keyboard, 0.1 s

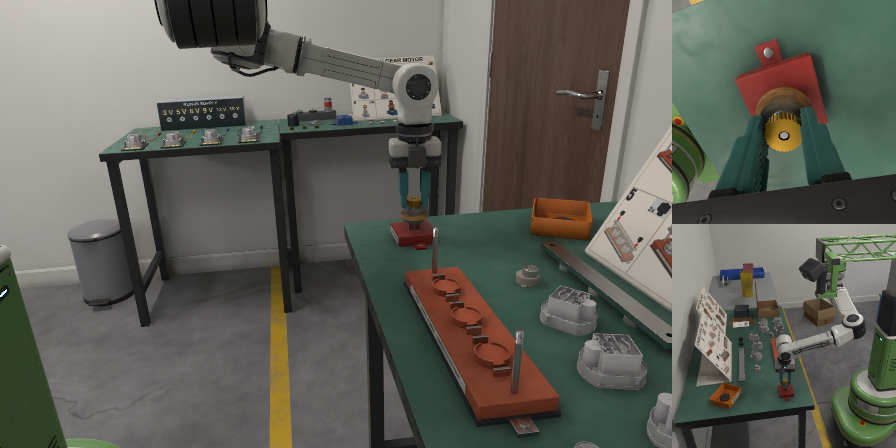R 142 329 969, 0 100 -1, 100 0 -1, 30. Base. Camera 411, -2 36 93, 100 4 0

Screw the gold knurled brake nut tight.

> e11 x30
